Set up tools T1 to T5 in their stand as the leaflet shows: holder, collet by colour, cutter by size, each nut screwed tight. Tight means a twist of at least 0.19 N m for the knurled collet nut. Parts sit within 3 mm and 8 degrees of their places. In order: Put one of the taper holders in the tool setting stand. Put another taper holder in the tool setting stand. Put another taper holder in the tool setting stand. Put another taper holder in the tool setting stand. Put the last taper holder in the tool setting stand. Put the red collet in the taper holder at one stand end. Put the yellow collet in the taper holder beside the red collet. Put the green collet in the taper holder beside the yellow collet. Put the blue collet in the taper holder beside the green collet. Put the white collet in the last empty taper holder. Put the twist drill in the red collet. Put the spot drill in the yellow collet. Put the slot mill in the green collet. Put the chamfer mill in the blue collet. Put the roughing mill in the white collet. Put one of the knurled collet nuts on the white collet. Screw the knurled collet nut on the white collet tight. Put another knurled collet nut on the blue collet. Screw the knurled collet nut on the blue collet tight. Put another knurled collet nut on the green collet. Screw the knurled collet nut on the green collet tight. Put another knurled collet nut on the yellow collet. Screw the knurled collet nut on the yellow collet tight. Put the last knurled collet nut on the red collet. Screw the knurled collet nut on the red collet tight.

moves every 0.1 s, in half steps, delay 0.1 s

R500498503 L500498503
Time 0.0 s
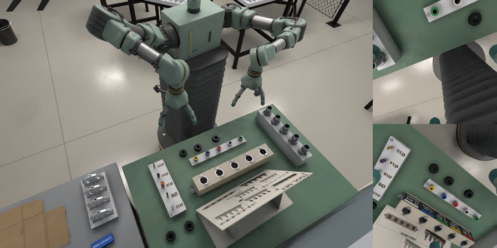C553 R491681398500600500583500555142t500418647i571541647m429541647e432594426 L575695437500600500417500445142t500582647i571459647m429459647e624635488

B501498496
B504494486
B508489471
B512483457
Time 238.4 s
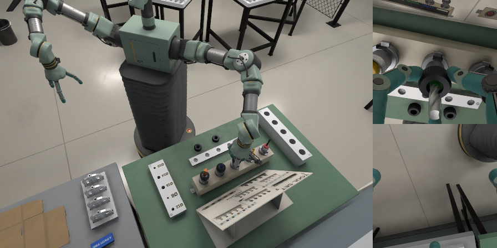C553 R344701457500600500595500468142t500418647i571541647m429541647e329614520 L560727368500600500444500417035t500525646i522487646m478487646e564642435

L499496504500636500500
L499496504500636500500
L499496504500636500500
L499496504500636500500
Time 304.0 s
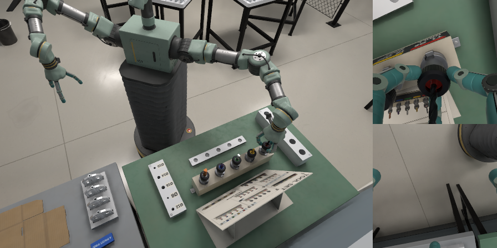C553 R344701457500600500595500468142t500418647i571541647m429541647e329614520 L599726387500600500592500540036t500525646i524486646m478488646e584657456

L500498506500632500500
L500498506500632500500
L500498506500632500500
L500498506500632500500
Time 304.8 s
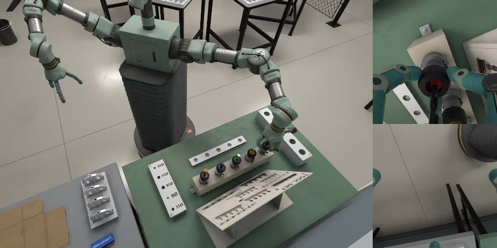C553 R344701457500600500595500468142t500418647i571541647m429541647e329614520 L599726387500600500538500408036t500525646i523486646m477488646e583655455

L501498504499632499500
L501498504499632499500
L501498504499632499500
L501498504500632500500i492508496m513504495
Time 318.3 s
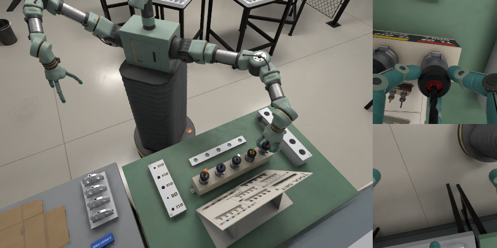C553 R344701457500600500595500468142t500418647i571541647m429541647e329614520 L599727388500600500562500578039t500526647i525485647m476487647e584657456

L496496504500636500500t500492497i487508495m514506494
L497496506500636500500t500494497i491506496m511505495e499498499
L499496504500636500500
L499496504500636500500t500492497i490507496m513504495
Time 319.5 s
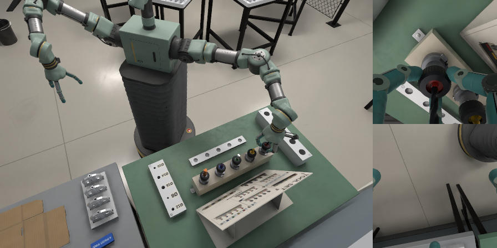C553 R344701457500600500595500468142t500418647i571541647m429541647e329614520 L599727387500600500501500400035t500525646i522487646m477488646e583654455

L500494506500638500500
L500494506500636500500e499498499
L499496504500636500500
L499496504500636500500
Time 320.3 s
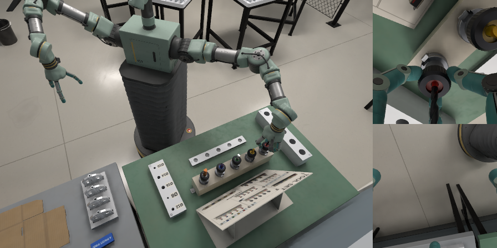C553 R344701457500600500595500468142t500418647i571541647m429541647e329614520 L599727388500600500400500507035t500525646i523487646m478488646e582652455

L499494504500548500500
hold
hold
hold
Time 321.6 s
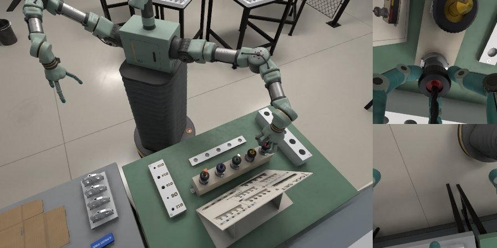C553 R344701457500600500595500468142t500418647i571541647m429541647e329614520 L599727388500600500405500531038t500527646i524487647m477487647e582653455

L499494504499420499500t500503500i503498500m497499500
L499496504500392500500t500504500i504497500m496498500
L499496504500374500500i503498500
L499496504500368500500m498498500e500506497
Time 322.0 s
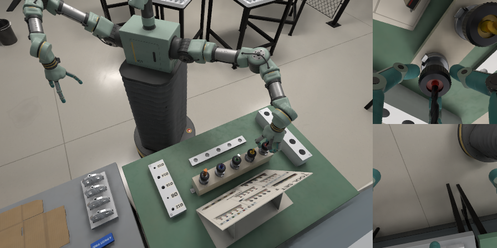C553 R344701457500600500595500468142t500418647i571541647m429541647e329614520 L599727388500600500403500474047t500531647i528484647m473485647e582653455

L497496503500366500500t500501500
L499498504499366501500
L499496504499366499500
L499496504499366499500
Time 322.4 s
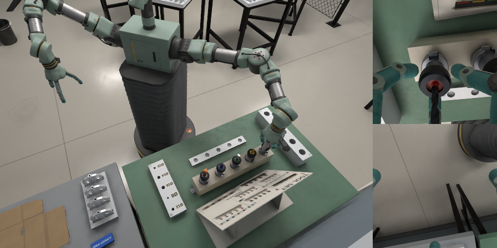C553 R344701457500600500595500468142t500418647i571541647m429541647e329614520 L599727387500600500452500412048t500532647i528484647m472484647e583654455

L497496503500366500500
L499496504500366500500e501510499
L499496504500366500500
L499496504500366500500
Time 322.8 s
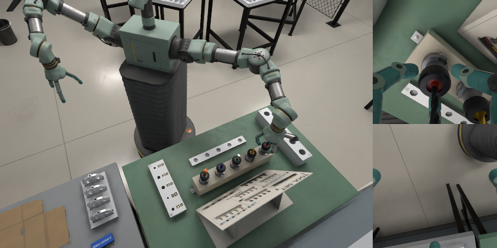C553 R344701457500600500595500468142t500418647i571541647m429541647e329614520 L599727387500600500530500405048t500532647i528484647m472484647e583655455

L499496504500366500500
L499496504500364500500
L499496504500364500500
L499496504500366500500
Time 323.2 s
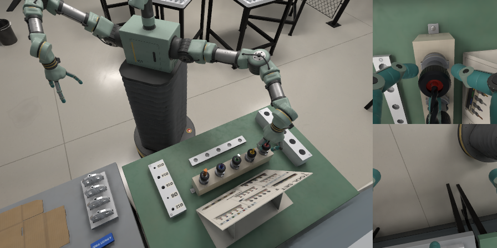C553 R344701457500600500595500468142t500418647i571541647m429541647e329614520 L599727387500600500590500457048t500532647i528484647m472484647e583655455

L499496504500366500500e501510501
L499496504500366500500
L499496504500366500500
L499496504500366500500
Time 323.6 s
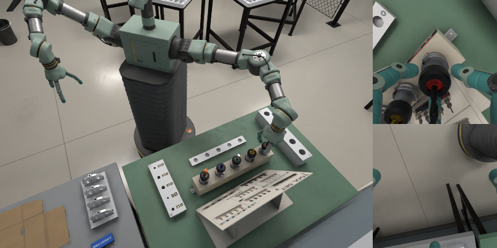C553 R344701457500600500595500468142t500418647i571541647m429541647e329614520 L599727387500600500593500536048t500532647i528484647m472484647e584657456

L497496506500366500500
L497496506500366500500
L497496506500366500500
L499496504500366500500e501512499
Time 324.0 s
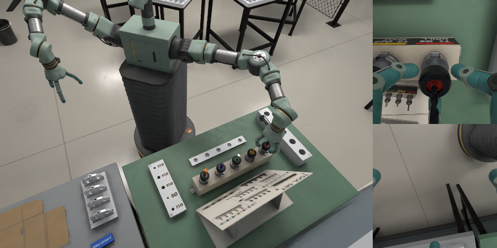C553 R344701457500600500595500468142t500418647i571541647m429541647e329614520 L599727387500600500538500592048t500532647i528484647m472484647e584657456

L499496504500366500500
L499496504500372500500
L499496504500410500500
L499496504499454499500
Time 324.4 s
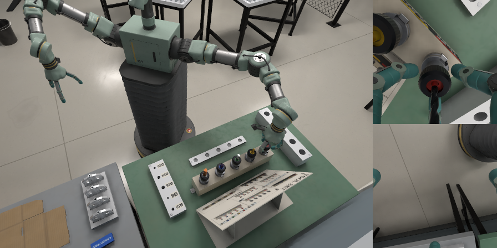C553 R344701457500600500595500468142t500418647i571541647m429541647e329614520 L599727387500600500466500594048t500532647i528484647m472484647e584659456

hold
hold
hold
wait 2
L499496504
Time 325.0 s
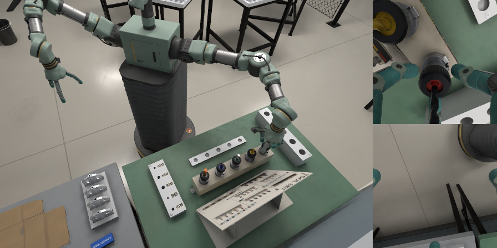C553 R344701457500600500595500468142t500418647i571541647m429541647e329614520 L599727387500600500460500592048t500532647i528484647m472484647e585659457

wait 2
Lt500495500i496503500m505503500
L500498506500504500500
L500498506500524500500t500495500i496502500m505503500
L499498504500550500500t500495500i495502500m505503500
L499496504500582500500t500499500i499500500m502501500
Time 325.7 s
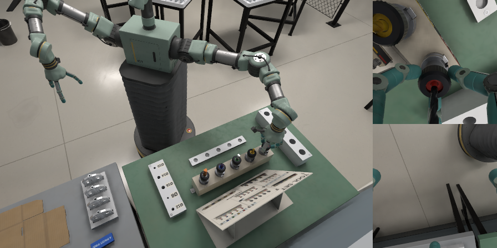C553 R344701457500600500595500468142t500418647i571541647m429541647e329614520 L599727388500600500472500596039t500527647i524486647m476487647e584659456

L499496504500604500500t500495498i494505497m508503497
L499496504500618500500t500491496i489508495m513506494
L499496504500624500500t500488495i486510493m516508492
L499494504500626500500e497496497
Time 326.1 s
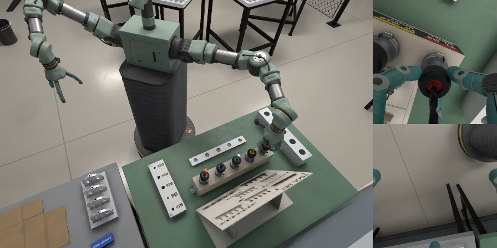C553 R344701457500600500595500468142t500418647i571541647m429541647e329614520 L599727387500600500537500593035t500525646i523487646m478488646e584657456

L497494506500626500500
L497494506500624500500t500490496
L497494506500626500500
L497494506500626500500
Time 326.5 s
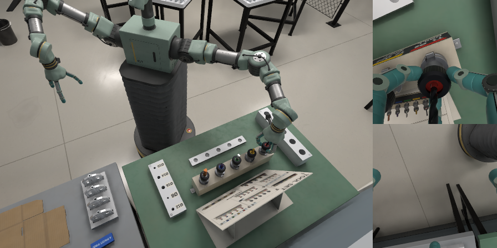C553 R344701457500600500595500468142t500418647i571541647m429541647e329614520 L599727387500600500591500542035t500525646i522487646m478488646e584657456

L497494506499626499500
L497494506499624499500
L500494506500626500500e497498497
L500494506500626500500
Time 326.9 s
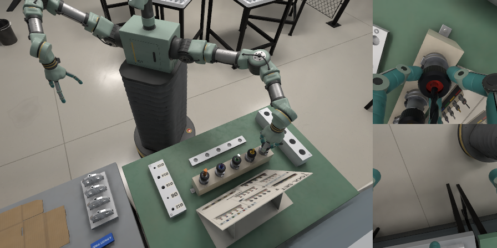C553 R344701457500600500595500468142t500418647i571541647m429541647e329614520 L599727387500600500595500468035t500525646i522487646m478488646e583655456

L500494506500626500500
L500494506500624500500
L500494506500624500500
L500494506499616499500i488510494m516506493
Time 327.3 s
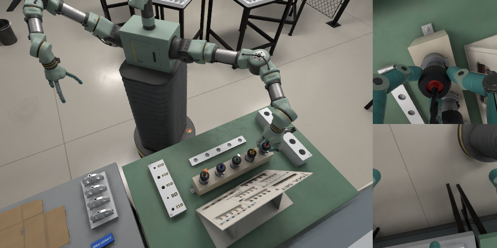C553 R344701457500600500595500468142t500418647i571541647m429541647e329614520 L599727387500600500547500412035t500526646i522487646m478488646e583655455

L500494506499606499500
L500494506499594499500
L501494504500582500500
L500494503500570500500
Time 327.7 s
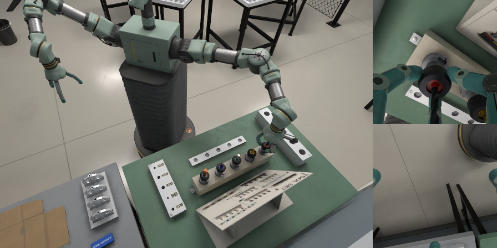C553 R344701457500600500595500468142t500418647i571541647m429541647e329614520 L599727388500600500495500400035t500526646i523488646m479488646e583654455

L500494503500558500500e497502494
L500494503499538499500
hold
hold
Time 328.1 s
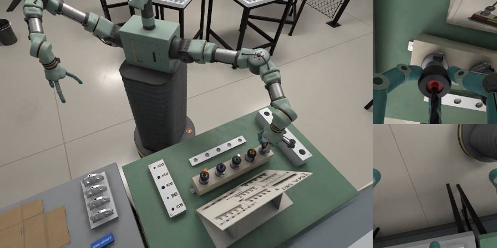C553 R344701457500600500595500468142t500418647i571541647m429541647e329614520 L599727387500600500463500407035t500526646i523488646m479488646e583654455

hold
L500494506500526500500t500487495i484511493m517508492
L500494506500552500500t500485494i482512491m519509490
L499494504500568500500m520510490
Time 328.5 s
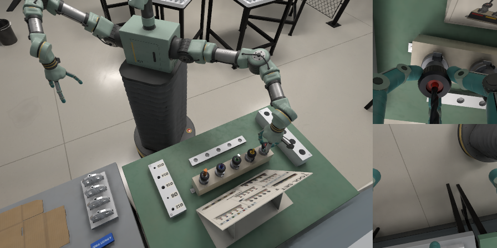C553 R344701457500600500595500468142t500418647i571541647m429541647e329614520 L599727388500600500451500413034t500526646i523488646m479488646e583654455

L499494504500564500500
L499494504500544500500
hold
hold
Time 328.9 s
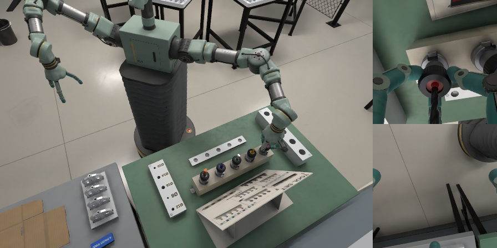C553 R344701457500600500595500468142t500418647i571541647m429541647e329614520 L599727388500600500428500431034t500526646i523488646m479488646e583654455

hold
hold
L499494504499526499500
L499494504499554499500
L499494504500570500500
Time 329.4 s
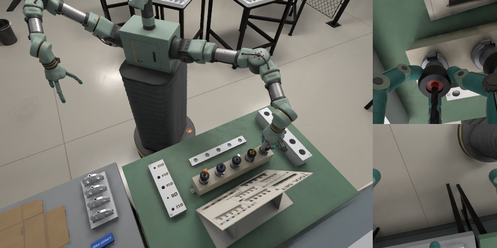C553 R344701457500600500595500468142t500418647i571541647m429541647e329614520 L599727388500600500422500437034t500525646i523488646m479488646e583653455

L499494504500566500500
L500494503500544500500
hold
hold
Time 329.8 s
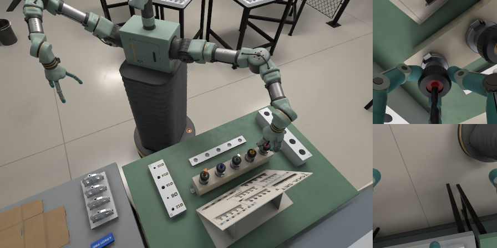C553 R344701457500600500595500468142t500418647i571541647m429541647e329614520 L599727388500600500405500468034t500526646i523488646m479488646e583653455

L499494504
hold
hold
L499494504500526500500
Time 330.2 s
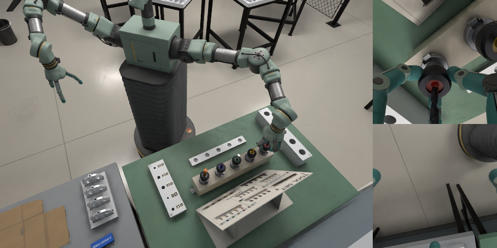C553 R344701457500600500595500468142t500418647i571541647m429541647e329614520 L599727388500600500405500468034t500526646i523488646m479488646e583653455

L499494504500554500500
L499494504500570500500
L499494504500566500500e499502496
L499494504499544499500
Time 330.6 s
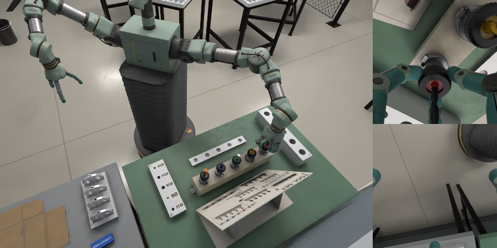C553 R344701457500600500595500468142t500418647i571541647m429541647e329614520 L599727388500600500400500502034t500526646i523488646m479488646e582653455

hold
hold
hold
hold
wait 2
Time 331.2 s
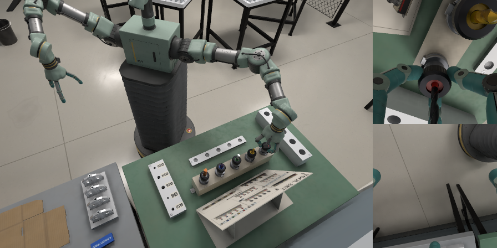C553 R344701457500600500595500468142t500418647i571541647m429541647e329614520 L599727388500600500401500511034t500526646i523488646m479488646e583653455

L499492504
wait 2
L497492503500528500500i481512490m519510491
L497492503500554500500
L497492503500568500500
L499492504500564500500
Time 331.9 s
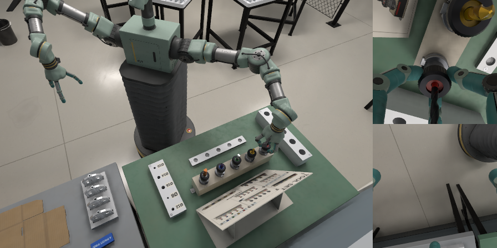C553 R344701457500600500595500468142t500418647i571541647m429541647e329614520 L599727387500600500405500530034t500526646i521486646m477490646e583653455

L500492506500544500500i486516491m523506490
L500492506500524500500i488519491m524503490
Li488521490m524500490
Li488522490m523498490
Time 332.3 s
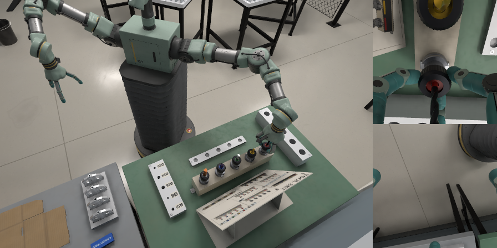C553 R344701457500600500595500468142t500418647i571541647m429541647e329614520 L599727388500600500414500552034t500526646i519483646m477494646e582653455

Li488523490m523498491
Lt500488495i488516492m517502493
L497492503499500499500t500496498i496506498m506500498
L496492501499496499500t500501500i501500500m499500500
L497494503499478499500t500502500i502499500m499498500
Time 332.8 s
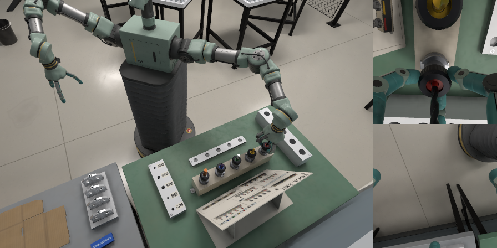C553 R344701457500600500595500468142t500418647i571541647m429541647e329614520 L599727387500600500414500551037t500527646i520482646m475494646e582653455

L497494503500456500500t500503500i503499500m498498500
L499496504500426500500t500504500i504498500m498498500
L499496504500406500500t500504500i505500500m496494500e500504497
L499498504500392500500t500502500i504502500m497492500
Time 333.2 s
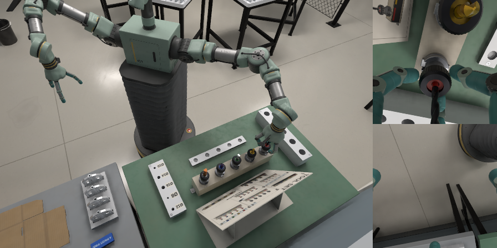C553 R344701457500600500595500468142t500418647i571541647m429541647e329614520 L599727387500600500401500516045t500531646i524481646m472491646e582652454

L499498504500388500500i503503500m499494500
L500498506500386500500i502502500
L498496507500388500500m501499500
L497496506500388500500e501506501
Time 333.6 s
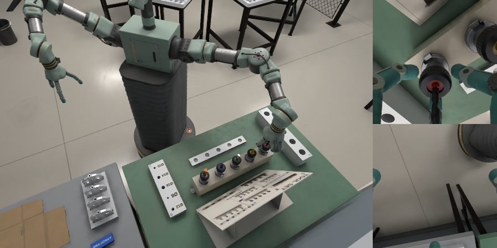C553 R344701457500600500595500468142t500418647i571541647m429541647e329614520 L599727387500600500413500450048t500532646i527484646m471485647e582653455

L499496504500388500500
L499496504500386500500
L499496504500394500500
L499496504500426500500
